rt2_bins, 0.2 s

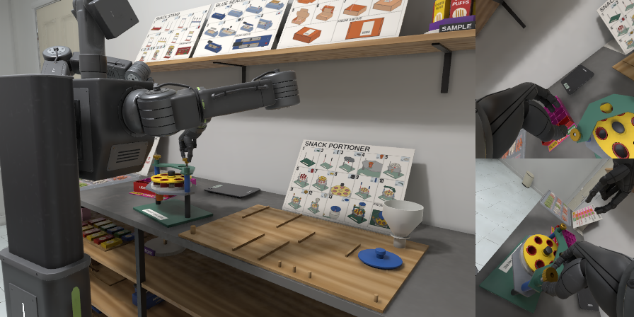R 386 -24 224, 1 -1 -100, 40 92 -1, 15, tips 14 19 104, 13 56 106, 6 38 53, -9 36 47, -18 35 43. L 444 142 332, 0 0 -100, -100 0 0, 32, tips 12 -17 105, 20 -62 106, 5 -61 105, -8 -34 55, -18 -33 50. Base. Camera -536 -783 420, 85 51 -16, 52 -86 1

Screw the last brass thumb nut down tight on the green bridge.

0 128 128 124 128 128 128 254 128 128 128 128 128 128 128 128 128 128 128 128 128 128 128 128 128 128 128 128 128 153 128 128 128 128 128 128 128 128 128 128 128 128 128 128 128 128 128 128
